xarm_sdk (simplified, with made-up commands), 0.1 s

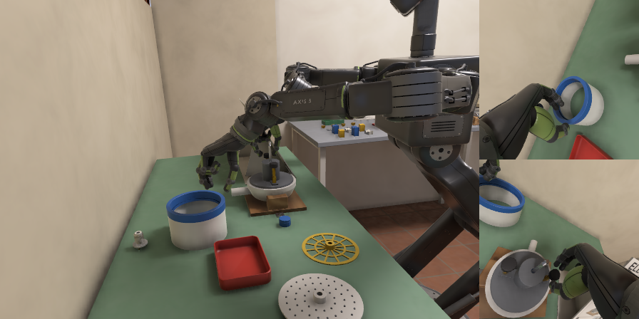R 498 18 149, 0 1 -100, 99 -16 0, 29, tips 15 25 124, 24 69 125, 6 69 125, -10 40 66, -21 39 59. L 634 288 153, 16 19 -97, -91 40 -7, 35, tips 15 -22 124, 24 -72 125, 6 -71 126, -10 -40 66, -22 -39 60. Base. Camera 535 1030 457, 5 -95 -31, -100 -3 -7
right.set_servo_cartesian([497.7, 17.9, 148.5, -179.8, -0.3, 80.6])
right.set_gripper_position(255)
right.move_thumb(15.1, 25.2, 124.4)
right.move_index(23.9, 69.0, 125.1)
right.move_middle(6.4, 69.0, 125.1)
right.move_ring(-9.7, 40.4, 66.2)
right.move_little(-21.5, 38.9, 59.4)
left.set_servo_cartesian([633.7, 287.9, 153.2, -175.7, 14.0, -112.9])
left.set_gripper_position(308)
left.move_thumb(14.8, -21.7, 123.9)
left.move_index(24.0, -71.7, 124.9)
left.move_middle(6.4, -71.4, 125.5)
left.move_ring(-9.9, -40.3, 65.7)
left.move_little(-21.6, -38.7, 59.8)
base.move(0.0, 0.0, 0.0)

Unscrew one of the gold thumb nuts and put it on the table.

right.set_servo_cartesian([497.4, 18.4, 145.9, -179.8, -0.2, 59.3])
right.set_gripper_position(186)
right.move_thumb(15.2, 30.2, 124.4)
right.move_index(23.9, 65.1, 125.1)
right.move_middle(6.5, 64.2, 125.1)
right.move_little(-21.2, 38.8, 59.4)
left.set_servo_cartesian([633.8, 288.0, 153.1, -175.7, 14.0, -112.9])
left.move_thumb(14.8, -21.8, 123.9)
left.move_index(23.9, -71.6, 124.9)
left.move_middle(5.9, -71.8, 125.5)
left.move_ring(-10.0, -39.9, 66.0)
left.move_little(-21.1, -38.8, 59.1)
